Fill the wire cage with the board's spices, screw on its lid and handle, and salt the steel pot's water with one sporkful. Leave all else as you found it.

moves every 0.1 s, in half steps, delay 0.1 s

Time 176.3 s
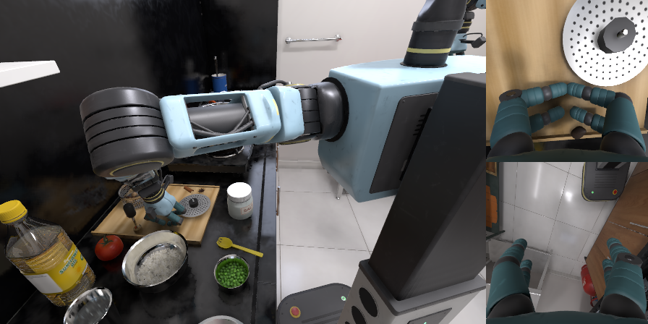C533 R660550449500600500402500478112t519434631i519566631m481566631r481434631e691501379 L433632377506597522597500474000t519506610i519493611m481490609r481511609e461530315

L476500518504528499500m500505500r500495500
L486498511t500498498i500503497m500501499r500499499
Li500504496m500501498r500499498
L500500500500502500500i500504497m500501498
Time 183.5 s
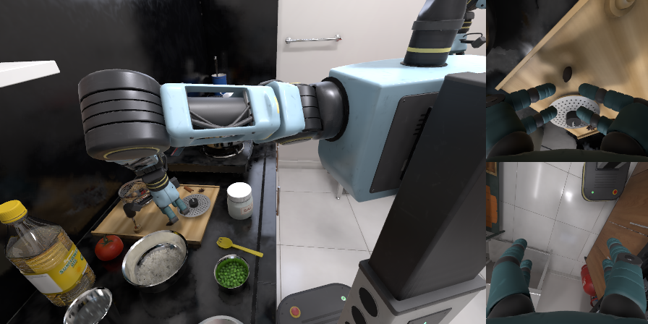C533 R660550449500600500402500478112t519434631i519566631m481566631r481434631e691501379 L439627376510599510431500573026t519521609i519479609m481479609r481521609e461525317

hold
hold
L498504497508504491500m500501500
L495508496517508482500t500498499i500503498m500504498r500497498
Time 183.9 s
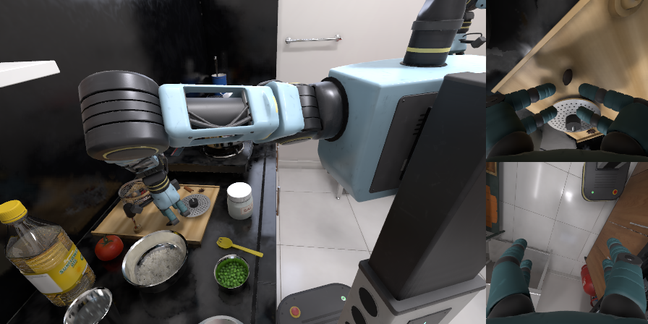C533 R660550449500600500402500478112t519434631i519566631m481566631r481434631e691501379 L439628376510599510431500573026t519521609i519479609m481479609r481521609e460525317

L495518496515506484500t500500501i500501500m500501500r500499500
L498524497508504491500t500498499i500504498m500504498r500496498
L499520498t500500501i500499501m500500501r500501501
Lt500499500i500500501m500499501r500500501
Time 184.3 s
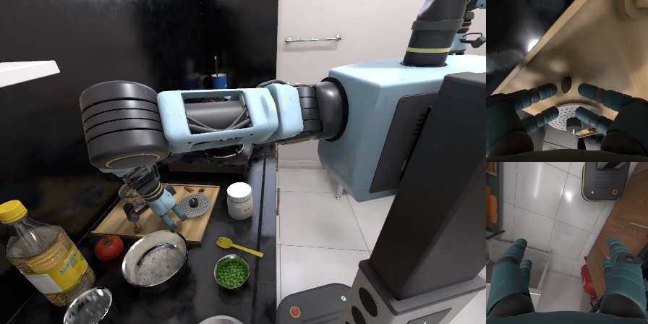C533 R660550449500600500402500478112t519434631i519566631m481566631r481434631e691501379 L438631375519597517434500575023t519520609i519481608m481482608r481519608e460528317

Lr500501501
hold
Lt500495500i500505500m500505500r500495500
Lm500505500
Lt500495500i500505500m500505500
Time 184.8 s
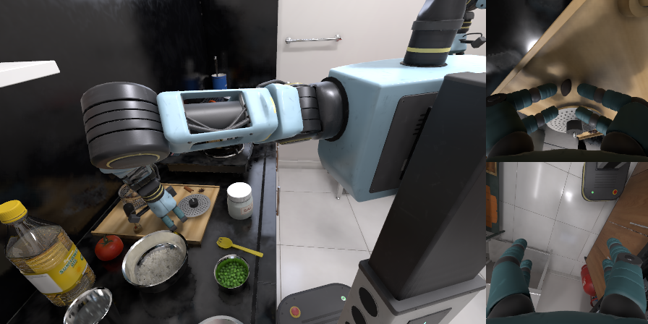C533 R660550449500600500402500478112t519434631i519566631m481566631r481434631e691501379 L438632375519597517434500575021t519519609i519481609m481481609r481519609e459529318

Lt500495500i500505500m500505500r500495500
Lt500495500i500505500m500505500r500495500
Lt500495500i500505500m500505500r500495500
Lt500499500i500500501m500505500r500495500
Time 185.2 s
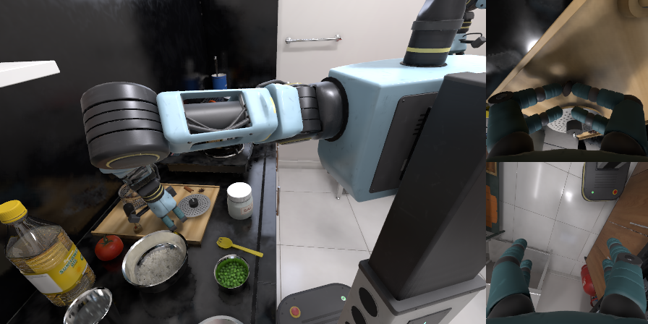C533 R660550449500600500402500478112t519434631i519566631m481566631r481434631e691501379 L438632375519597517434500575009t519512609i519487609m481488609r481513609e459529318

Lt500501500i500499500m500505500r500495500
Lm500505500r500495500
L502500499502500499500t500499500i500501499m500502500r500497500
Lt500496498i500505497m500503497r500497497
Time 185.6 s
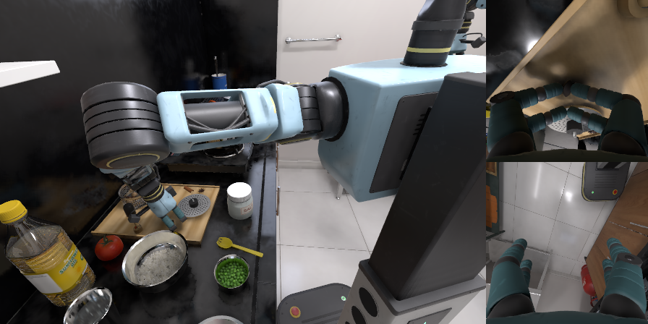C533 R660550449500600500402500478112t519434631i519566631m481566631r481434631e691501379 L438632375519597517434500575009t519512609i519487609m481493609r481507609e459529318

Lr500498497
Li500505497m500503497r500497497
Li500504498
L502498499
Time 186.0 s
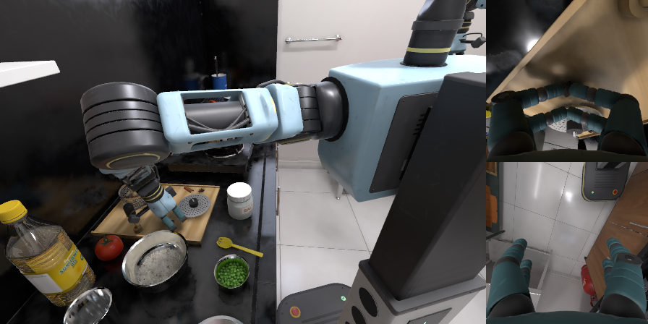C533 R660550449500600500402500478112t519434631i519566631m481566631r481434631e691501379 L438632375520597517434500575004t519510608i519489608m481494608r481507608e459529318

L502496499
Li500503499
L502496499m500503498
L500490500t500498499i500502499r500497498
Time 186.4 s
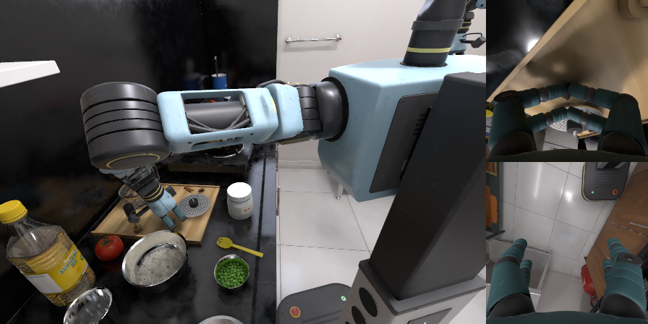C533 R660550449500600500402500478112t519434631i519566631m481566631r481434631e691501379 L438631375520597517434500575001t519509608i519492607m481494608r481506608e459528318

L500480500i500502499m500504498r500496498
L502478499i500503499
Lt500498500i500503499m500505497r500495497
Lt500498499i500503498m500506496r500494496
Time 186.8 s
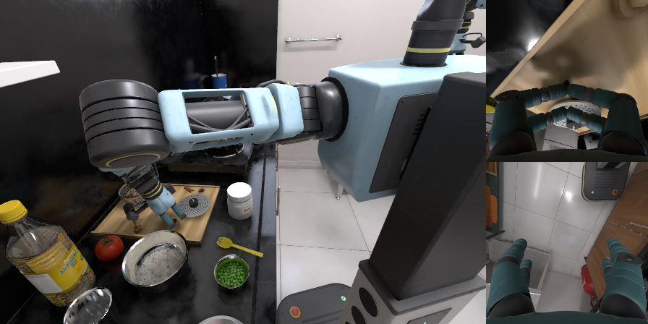C533 R660550449500600500402500478112t519434631i519566631m481566631r481434631e691501379 L438629375520597517434500575000t519507607i519493607m481494608r481506608e460527317

Lt500497499i500504498m500507496r500493496
Lt500497498i500505497m500508495r500493495
Lt500497498r500492495
Lt500499500i500502499m500505497r500495497
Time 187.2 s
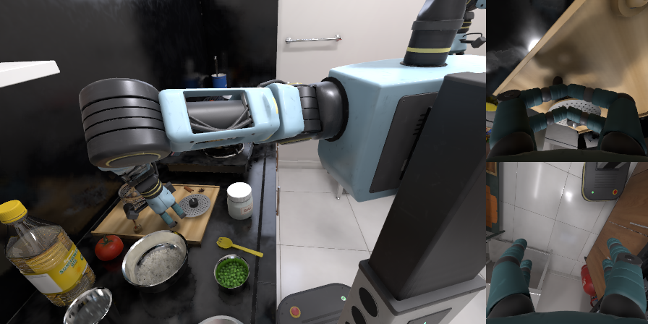C533 R660550449500600500402500478112t519434631i519566631m481566631r481434631e691501379 L438628375520596517434500575000t519506607i519494607m481495608r481506608e460527316

Lt500501501i500499501m500501499r500499499
Li500498501r500499499
Lt500502501i500497501m500499499r500501499
Lt500506501i500493501m500493500r500507500
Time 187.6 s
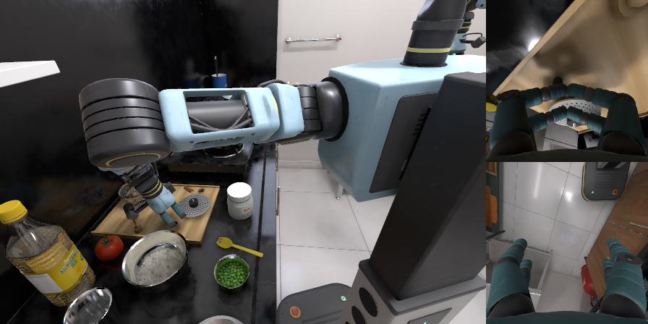C533 R660550449500600500402500478112t519434631i519566631m481566631r481434631e691501379 L438628375520596517434500575000t519507608i519493608m481494609r481507609e460527316

Lt500511501i500489501m500487500r500513500
Lt500511501i500489501m500487501r500513501
L502496499t500507500m500491500
L500492500r500504500
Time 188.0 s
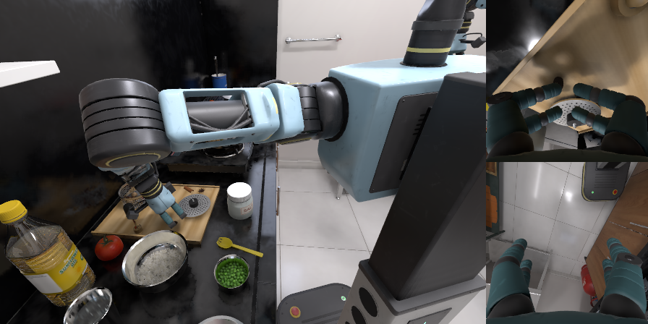C533 R660550449500600500402500478112t519434631i519566631m481566631r481434631e691501379 L438628375520596517434500575017t519517609i519484609m481484609r481517609e460527316

L499490498
hold
Lr500499500
hold
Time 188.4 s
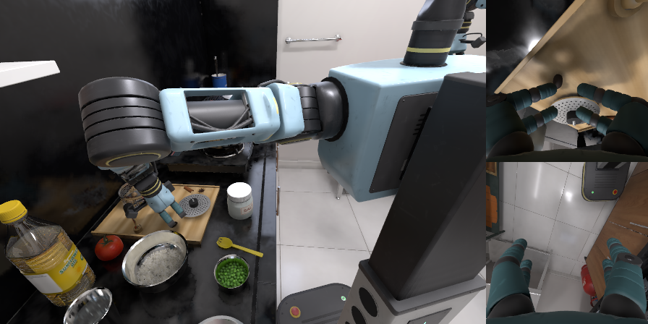C533 R660550449500600500402500478112t519434631i519566631m481566631r481434631e691501379 L438627375520596517434500575023t519520609i519480609m481480609r481520609e461527316

Lm500501500
hold
L506498498496500505500
L516496495491504512500
L522498493488506514500
L522504493488504514500
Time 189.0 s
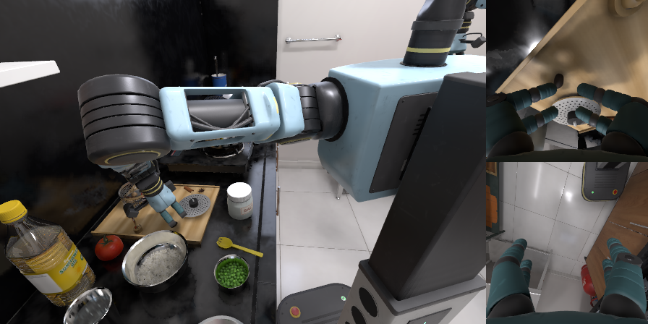C533 R660550449500600500402500478112t519434631i519566631m481566631r481434631e691501379 L439627375517597515434500576023t519520609i519480609m481481609r481519609e461525316

L516506495492504509500
L509504498496502505500
hold
hold
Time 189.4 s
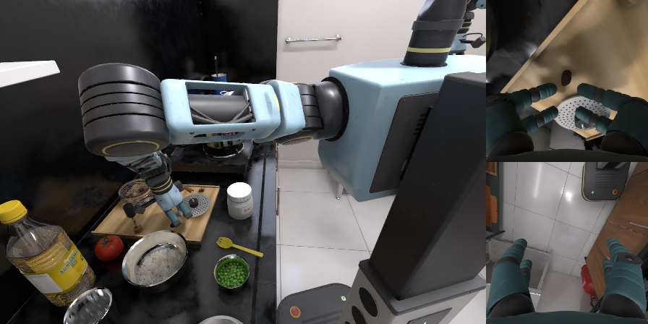C533 R660550449500600500402500478112t519434631i519566631m481566631r481434631e691501379 L442628374511599509436500577023t519520609i519480609m481481609r481519609e461523317

hold
L502510499t500501500m500499500r500501500
L502520499
L502526499
